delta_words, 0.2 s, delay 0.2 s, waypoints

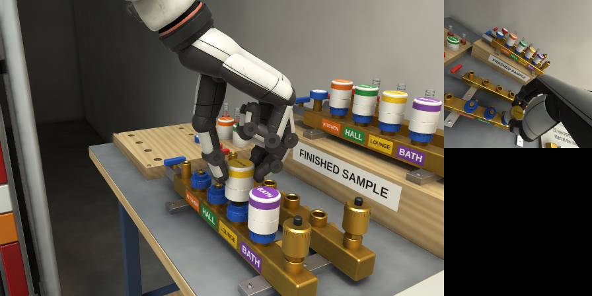R 29 211 501, -1 100 0, 95 1 32, 30, tips 21 39 176, 34 91 178, 8 91 177, -15 61 80, -31 59 72. Base. Camera 1202, 1 34 94, 100 -2 0

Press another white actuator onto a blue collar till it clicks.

R down 10 tipaway 0 close 15t503533489i498484496m500486494r500500500l501499500 B500500500
